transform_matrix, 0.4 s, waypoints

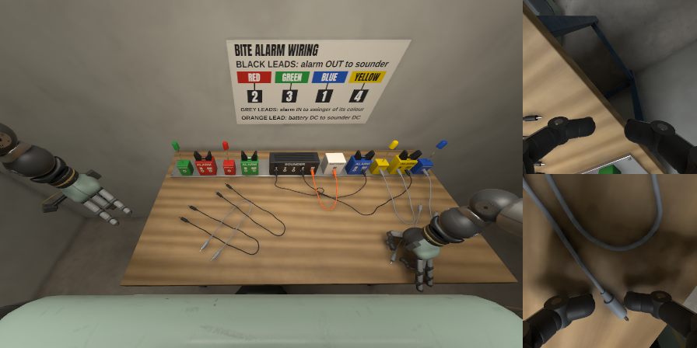R 282 -473 8, -10 16 -98, -94 -34 4, 24, tips 0 -22 128, 23 103 129, 0 20 130, -23 101 130. L 428 519 128, 8 -13 -99, 64 77 -5, 24, tips 0 22 129, 23 -101 131, 0 -20 131, -23 -102 130. Base. Head 0 52. Camera 128 0 665, 62 0 -79, 0 -100 0
right matrix: 0.331 -0.939 -0.099 0.282 -0.926 -0.343 0.156 -0.473 -0.181 0.040 -0.983 0.008; gripper: 0.024; thumb: 0.000 -0.022 0.128; index: 0.023 0.103 0.129; middle: 0.000 0.020 0.130; ring: -0.023 0.101 0.130
left matrix: -0.766 0.638 0.077 0.428 0.627 0.768 -0.131 0.519 -0.143 -0.052 -0.988 0.128; gripper: 0.024; thumb: 0.000 0.022 0.129; index: 0.023 -0.101 0.131; middle: 0.000 -0.020 0.131; ring: -0.023 -0.102 0.130
base: 0.000 0.000 0.000
head: -0.002 0.903

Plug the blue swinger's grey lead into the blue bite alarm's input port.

right matrix: 0.330 -0.939 -0.098 0.283 -0.927 -0.342 0.155 -0.474 -0.179 0.040 -0.983 0.001; gripper: 0.013; thumb: 0.000 -0.017 0.128; middle: 0.000 0.014 0.130; ring: -0.023 0.102 0.130
left matrix: -0.766 0.638 0.077 0.428 0.626 0.768 -0.132 0.520 -0.144 -0.053 -0.988 0.128; index: 0.023 -0.104 0.128; ring: -0.023 -0.102 0.129
base: 0.000 0.000 0.001
head: -0.004 0.904
